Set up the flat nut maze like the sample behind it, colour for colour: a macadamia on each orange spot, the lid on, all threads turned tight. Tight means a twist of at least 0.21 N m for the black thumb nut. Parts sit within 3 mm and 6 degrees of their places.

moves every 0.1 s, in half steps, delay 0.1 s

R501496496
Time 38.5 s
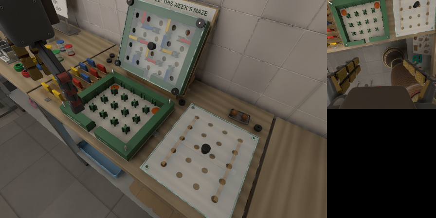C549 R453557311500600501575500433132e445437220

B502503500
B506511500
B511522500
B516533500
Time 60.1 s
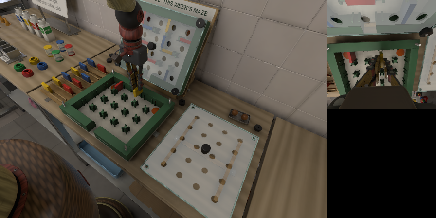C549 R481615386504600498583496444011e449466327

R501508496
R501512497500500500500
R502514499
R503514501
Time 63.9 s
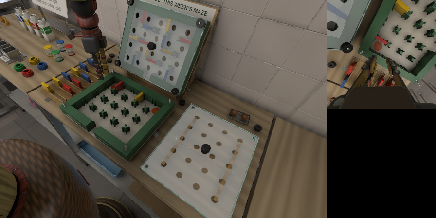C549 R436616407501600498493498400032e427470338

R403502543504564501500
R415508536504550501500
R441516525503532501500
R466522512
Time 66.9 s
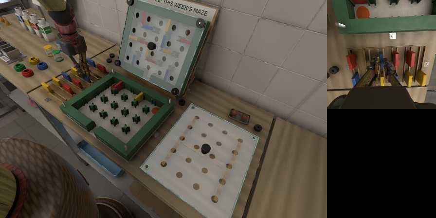C549 R410629418500600500444500417011e414481349

R503444497500500500505
R510434492
R522438484
R539446478
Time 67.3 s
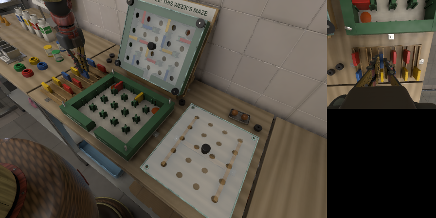C549 R411619418500600500444500417011e415475345

R554460466
R570470458500500500500
R587480451
R599488444
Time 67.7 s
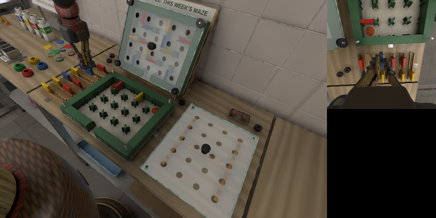C549 R422611412500600500444500417011e420468338

R604494440
R604498440
R595504444
R581508453
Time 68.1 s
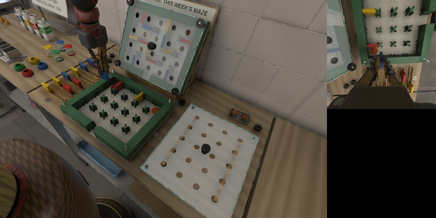C549 R443610400499600500444500417011e431464331

R558514465
R534520477
R515518488
R504508494
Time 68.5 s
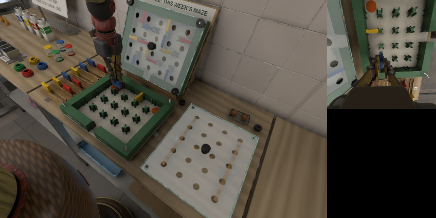C549 R457613393500600500444500417011e438464329

hold
hold
hold
hold
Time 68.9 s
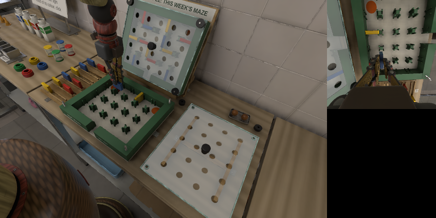C549 R457615393500600500444500417011e438465329

hold
hold
R499498498497500503500
R499500496496500506500
R499502496
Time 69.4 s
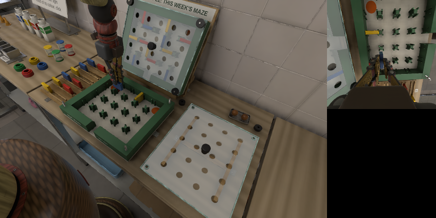C549 R457615393499600499444499417011e438465330

R501504497498500501500
R501508496
R499512496
R499514496
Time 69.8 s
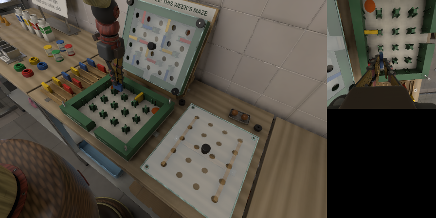C549 R457616393498600497444496417011e439467331

R501514497
R501516497
R501518497
R501522496
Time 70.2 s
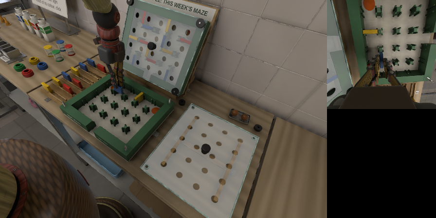C549 R457620393498600497444496417011e440469333

R499526496
R499524498
R499518498
R501510497
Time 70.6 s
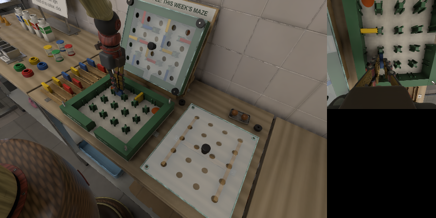C549 R457626393498600497444496417011e441473336

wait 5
R499498496
hold
hold
R501498496500500500520
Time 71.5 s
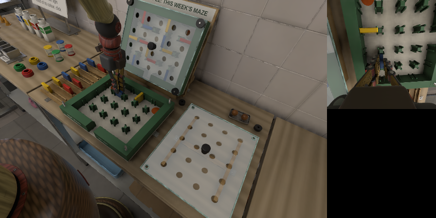C549 R457628393498600497444496417011e441474337

hold
hold
hold
hold
hold
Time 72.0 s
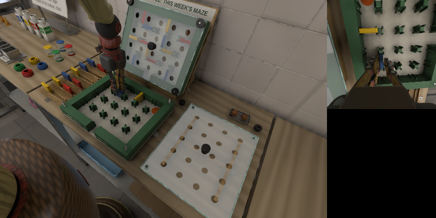C549 R457628392498600497444496417021e441474337

hold
hold
R499486498
R497466499
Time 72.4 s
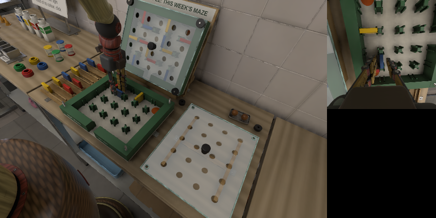C549 R457628393498600497444496417032e441474337

R486452503
R468452505
R443460514
R416472521502500499500
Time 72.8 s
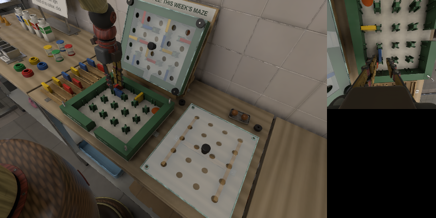C549 R452619394498600497444496417032e438469334

R394482529
R380490532502500499500
R374496534502500499500
R376500533502500499500
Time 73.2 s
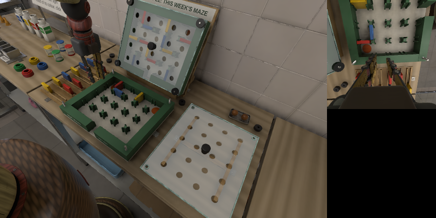C549 R430616400500600498444498417032e426467334

R387504529
R402508524503500501500
R429514514
R456518509
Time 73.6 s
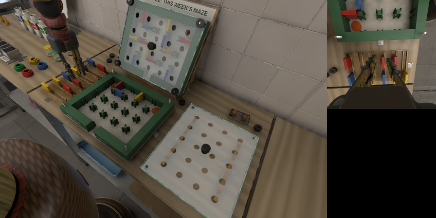C549 R407618406501600499444500417031e413470338

R482518502
R496508499
hold
hold
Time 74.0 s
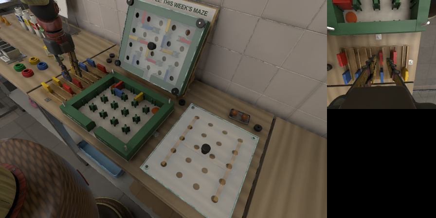C549 R403622408500600499444499417031e410473341

hold
hold
R499508498
R499518498
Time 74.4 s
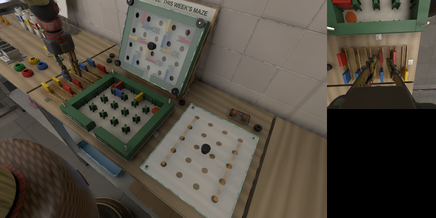C549 R403622407500600499444499417032e410473340

R499526498
R499524498
R501518496
R501510496502500499500
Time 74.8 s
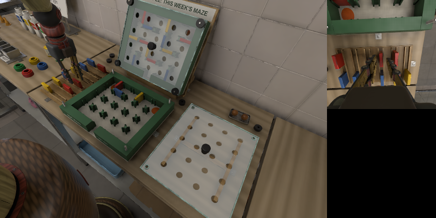C549 R403627408500600499444499417032e410476343

hold
hold
hold
hold
R501498497500500500476
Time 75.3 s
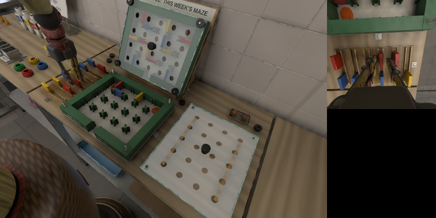C549 R403628408500600500444500417032e410477344

hold
hold
hold
hold
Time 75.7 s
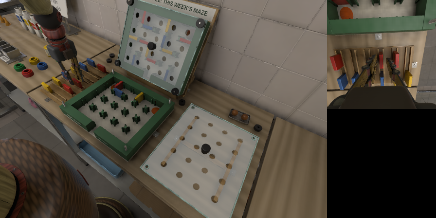C549 R403629408500600500444500417028e410477344

hold
hold
hold
R499492498
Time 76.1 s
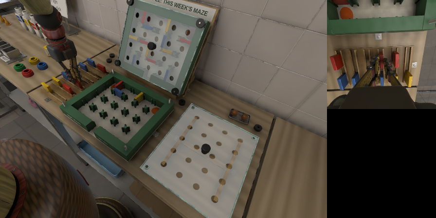C549 R403629408500600500444500417011e410477344

R499474498
R501452497500500500505
R512432492
R526426484
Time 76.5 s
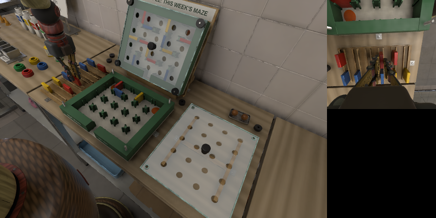C549 R403623408500600500444500417011e410474342

R550434474
R572452464
R595470456
R607484450
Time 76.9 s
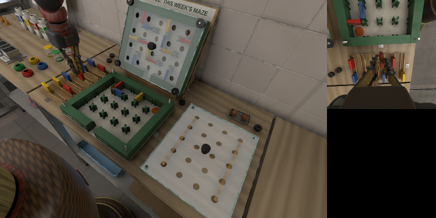C549 R415611402500600500444500417011e416465333

R614492445
R616496444
R616496444
R616496444
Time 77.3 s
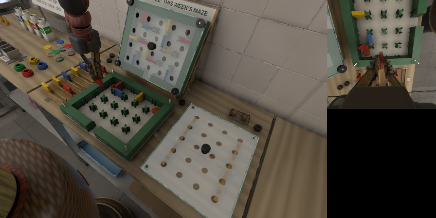C549 R439610391499600500444499417011e427461326

R616496444499500498500
R616498444
R616498443
R614498443
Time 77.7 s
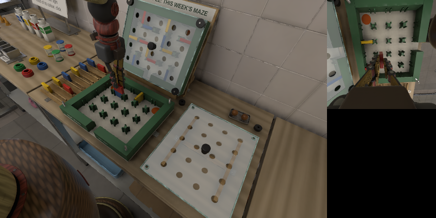C549 R464610380499600500444499417011e439459320

R612500446
R607502450
R593508457499500498500
R574512463
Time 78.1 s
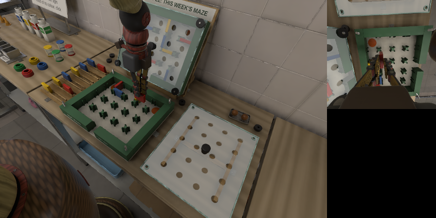C549 R487610370499600500444499417011e451460315

R548518475
R527520486
R508514493
hold
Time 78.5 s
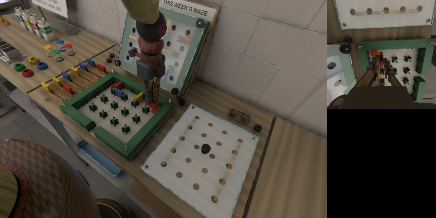C549 R496615366500600499444499417011e458463315

R499496498
hold
hold
hold
hold
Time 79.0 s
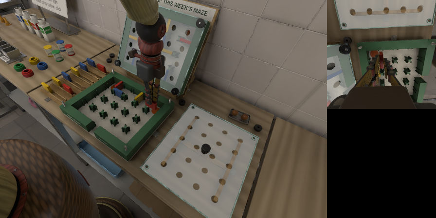C549 R496615366500600499444500417011e458463315

R499502498
R499506498
R499512498
R501516497
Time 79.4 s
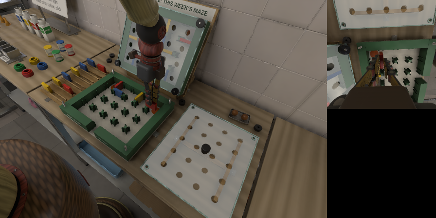C549 R496616366500600499444499417011e458464316

R502516495
R504514494502500499500
R502516495
R501520496
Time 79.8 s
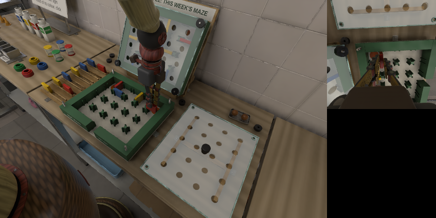C549 R497620366500600500444500417011e460466317

R499524496
R499526496
R499524496
R499518498
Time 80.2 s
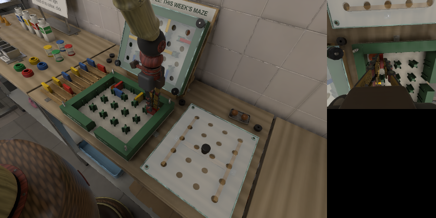C549 R497626366500600500444500417011e462469320

R499508496
R499502496
hold
hold
R501498496501500502520
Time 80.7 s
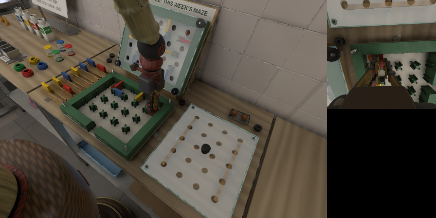C549 R497628366500600500444500417011e462471321

hold
hold
hold
R499498498
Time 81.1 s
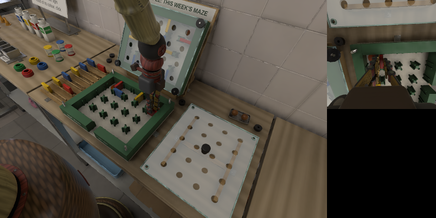C549 R497628366500600500444500417014e463471321

hold
hold
hold
R499484498
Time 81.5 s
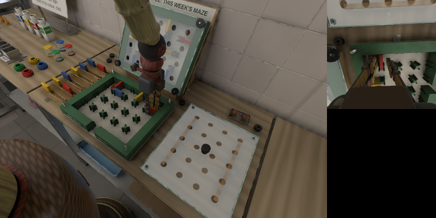C549 R497628366500600500444500417031e463471321

R499466498
R485450505
R459448516
R428458531
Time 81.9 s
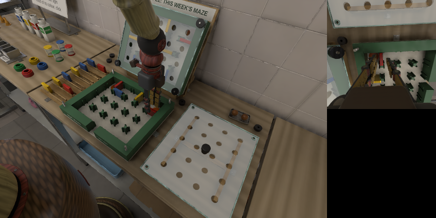C549 R496623366500600500444500417032e460468319

R404474546
R391486553498500501500
R388494554
R387496552
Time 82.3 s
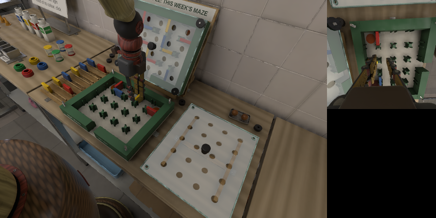C549 R477617375500600500444500417032e449463321

R387498552
R387496552
R385498553
R386498555
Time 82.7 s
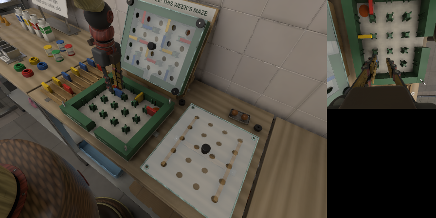C549 R453617387501600499444500417032e436464327

R386498555
R388498554
R388496554
R387498552
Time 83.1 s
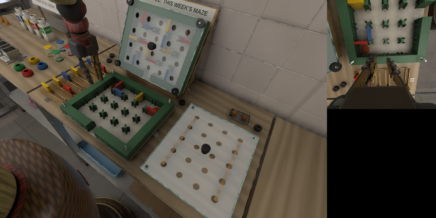C549 R429617398501600499444500417032e424467333

R385498553
R388498554
R391500551
R404504546
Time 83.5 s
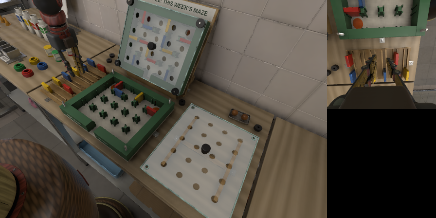C549 R405617410500600499444500417031e411471339

R420510537
R442514527
R465518516503502501500
R485516505
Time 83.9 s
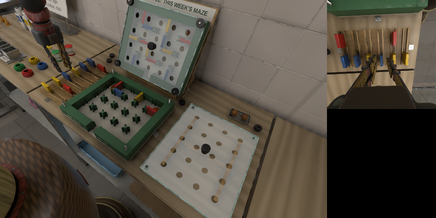C549 R387619418500600499444499417032e402477345

hold
R499498498
R501496497500500500500
hold
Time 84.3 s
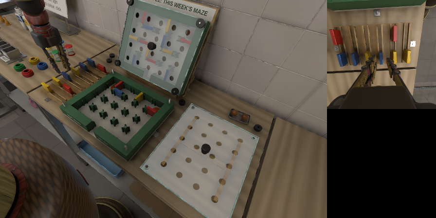C549 R385622420500600500443500418032e401479346

hold
hold
hold
R499506498
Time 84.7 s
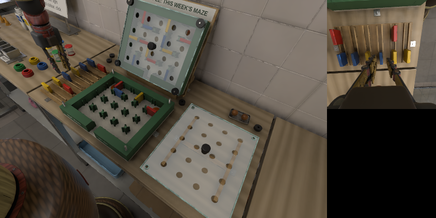C549 R385622420500600500443500418032e401480346

R499518498
R499526498
R501524497
R501516496
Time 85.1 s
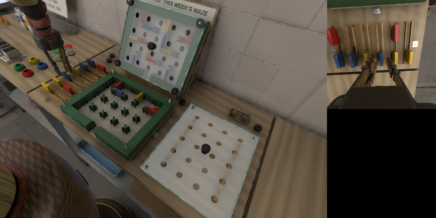C549 R385626420500600499443500418032e401482348

R501508496
hold
R499498498
hold
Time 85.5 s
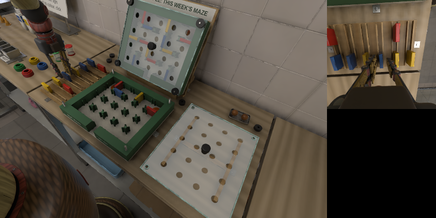C549 R385629420500600500443500418031e401484349

hold
R501496497500500500476
hold
hold
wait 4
